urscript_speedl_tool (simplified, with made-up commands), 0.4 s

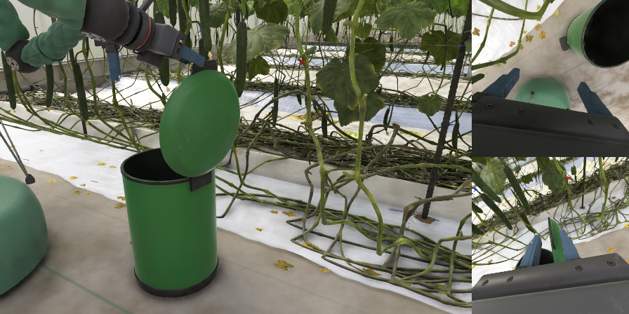R -92 74 739, 58 42 70, 75 5 -66, 35. L -351 144 1038, 0 100 0, 25 0 -97, 110. Camera 698, 0 37 93, 100 1 0

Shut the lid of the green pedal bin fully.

right: speedl(in_tool([0.001, 0.000, 0.068, -0.02, 0.00, 0.00]), a=5)
right: rq_move(204)
left: speedl(in_tool([0.000, 0.000, 0.000, 0.00, 0.00, 0.00]), a=5)
left: rq_move(0)
